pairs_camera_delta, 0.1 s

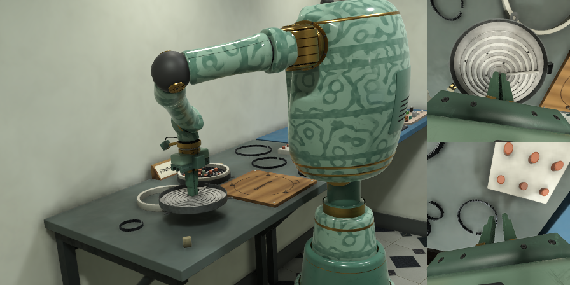R 436 22 1977, 8 97 24, 14 -25 96, 17. L -62 142 1393, 6 97 24, 69 -21 69, 3. Base. Camera 551, -7 -97 -23

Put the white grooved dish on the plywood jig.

R: position x=+0 y=+0 z=+0 | L: position x=+37 y=-18 z=+36 rotation rx=+0.6 ry=+9.5 rz=+2.2 grip=-3 | base forward=+0 left=+0 turn_left=+0.0
